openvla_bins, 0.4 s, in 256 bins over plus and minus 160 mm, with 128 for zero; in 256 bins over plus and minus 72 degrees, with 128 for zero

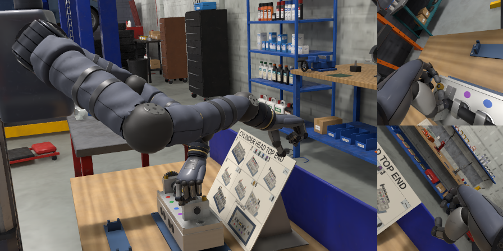R 277 67 1190, 42 85 30, 70 -52 49, 12, tips 17 28 107, 17 66 108, 6 43 74, -9 40 66, -21 39 59. L -4 228 1304, 5 97 24, 39 -24 89, 8, tips 18 -31 106, 19 -63 108, 7 -44 70, -10 -41 62, -21 -40 56. Base. Camera 1452, -5 -97 -23

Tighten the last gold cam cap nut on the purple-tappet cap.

128 128 128 128 128 128 31 128 128 128 128 128 128 128 128 128 128 128 128 128 128 128 128 127 130 125 65 112 21 128 128 128 128 128 128 128 128 129 128 128 129 128 128 130 128 128 128
